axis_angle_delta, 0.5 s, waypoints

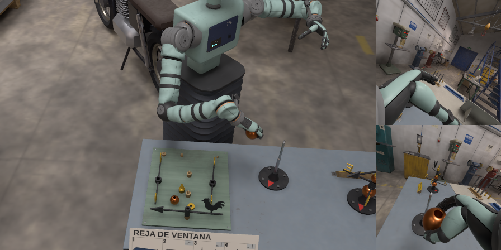R 474 -205 1030, -12 45 -88, 97 24 -1, 48, tips 13 10 105, 20 70 105, 5 71 105. L 452 118 1322, 13 -94 -31, -99 -13 -3, 81, tips 13 10 103, 18 -89 104, 3 -89 105. Base. Camera 1112 -1195 2124, -52 51 -68, 67 74 4

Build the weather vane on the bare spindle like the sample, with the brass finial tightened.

right position: 11.2 6.0 1.1; rotation: 0.08 -0.04 1.00 3.2; gripper: 3.4; thumb: 0.1 1.9 -0.3; index: -0.1 -1.0 -0.1; middle: 0.0 -1.1 -0.2
left position: -0.1 0.1 0.0; rotation: -0.09 -0.85 -0.51 0.1
base: 0.0 0.0 0.0
